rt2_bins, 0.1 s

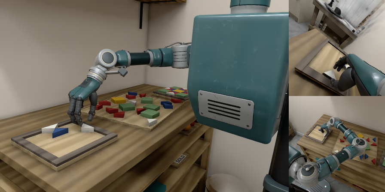R 494 108 55, 0 5 -100, -12 99 5, 31, tips 16 23 124, 24 68 126, 6 68 126, -10 40 62, -22 39 57. Base. Camera -108 494 330, 64 -73 -26, -74 -67 5

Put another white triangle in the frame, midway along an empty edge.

0 136 129 129 128 128 128 179 128 128 128 128 128 128 128 128 128 128 128 129 128 128 129 128 128 128
